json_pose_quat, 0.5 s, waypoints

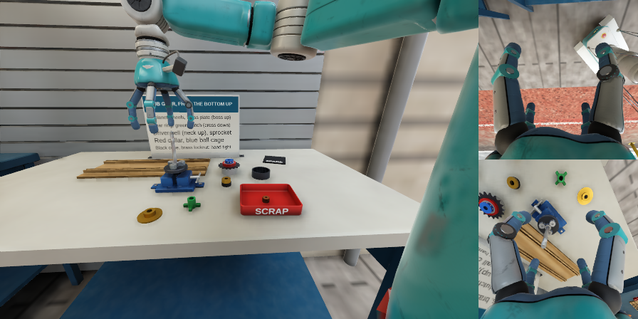R 528 -213 179, 0 1 -100, 62 78 0, 103, tips 0 -58 123, 59 0 124, 0 59 123, -59 0 123. L 471 249 130, 0 0 -100, 0 -100 0, 126, tips 0 73 123, 73 0 123, 0 -73 123, -73 0 123. Base. Head -46 18. Camera 142 -67 217, 66 -68 -32, -72 -70 0
{"right": {"position": [0.528, -0.213, 0.179], "rotation": [0.002, -0.330, -0.944, -0.003], "gripper": 0.103, "thumb": [0.000, -0.058, 0.123], "index": [0.059, 0.000, 0.124], "middle": [0.000, 0.059, 0.123], "ring": [-0.059, 0.000, 0.123]}, "left": {"position": [0.471, 0.249, 0.130], "rotation": [0.000, 1.000, 0.000, -0.001], "gripper": 0.126, "thumb": [0.000, 0.073, 0.123], "index": [0.073, 0.000, 0.123], "middle": [0.000, -0.073, 0.123], "ring": [-0.073, 0.000, 0.123]}, "base": [0.000, 0.000, 0.000], "head": [-0.798, 0.320]}

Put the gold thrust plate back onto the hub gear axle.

{"right": {"position": [0.497, -0.173, 0.173], "rotation": [0.002, -0.241, -0.971, -0.002], "gripper": 0.073, "thumb": [0.000, -0.047, 0.123], "index": [0.039, 0.000, 0.124], "middle": [0.000, 0.037, 0.123], "ring": [-0.037, 0.000, 0.123]}, "left": {"position": [0.471, 0.249, 0.131]}}
